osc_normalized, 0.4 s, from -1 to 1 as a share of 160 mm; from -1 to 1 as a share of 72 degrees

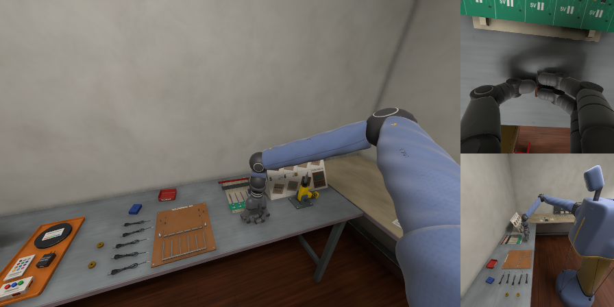R 715 -324 802, 0 0 -100, 1 -100 0, 2, tips 0 -14 157, 15 11 159, -15 11 159. Base. Head -16 27. Camera 145 -32 1524, 86 -24 -46, -27 -96 0

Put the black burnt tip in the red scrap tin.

[0.002, 0.002, 0.016, 0.000, 0.000, 0.000, 0.99, 0.000, 0.000, 0.000, 0.000, 0.000, 0.000, 0.000, 0.000, 0.000, 0.000, 0.000, 0.000, 0.000, 0.000]
